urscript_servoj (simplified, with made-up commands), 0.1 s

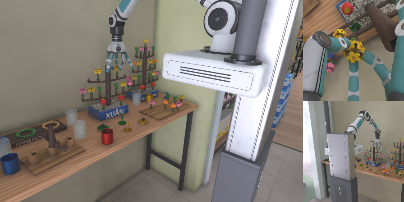R joints 7 45 85 0 49 -4, 671 -72 270, 0 0 -100, 100 -4 0, 27, tips 0 -21 145, 92 -30 144, 13 18 146, -12 17 146, -95 -31 143. Torso joints 848. Base. Camera -183 727 500, 56 -75 -34, -79 -61 5
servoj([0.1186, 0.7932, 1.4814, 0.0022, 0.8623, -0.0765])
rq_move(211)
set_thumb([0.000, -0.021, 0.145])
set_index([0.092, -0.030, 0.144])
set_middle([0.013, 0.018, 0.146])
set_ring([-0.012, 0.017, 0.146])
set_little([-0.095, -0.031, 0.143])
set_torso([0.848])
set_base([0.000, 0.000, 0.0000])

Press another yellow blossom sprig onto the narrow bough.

servoj([0.1207, 0.8024, 1.4814, 0.0023, 0.8543, -0.0789])
rq_move(236)
set_thumb([0.000, 0.006, 0.127])
set_index([0.091, -0.030, 0.145])
set_middle([-0.003, -0.006, 0.128])
set_ring([0.005, -0.005, 0.128])
set_little([-0.100, -0.032, 0.140])
